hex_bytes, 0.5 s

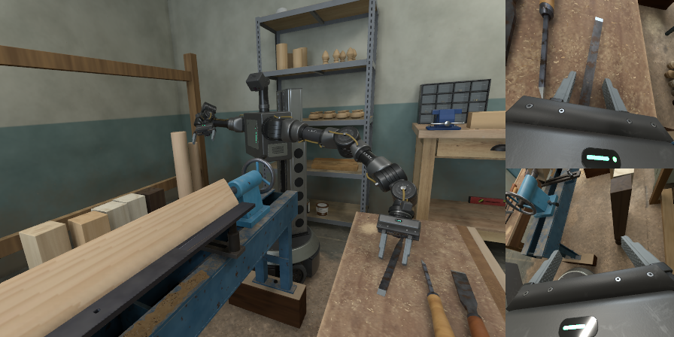R -304 174 1528, -5 61 -79, -98 13 17, 110. L 382 447 669, -43 70 -57, -80 0 60, 50. Camera 1082, -1 23 97, 100 6 0

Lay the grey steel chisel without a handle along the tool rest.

8048048018008008000007FD7FF7FD7F97F27F4FFF
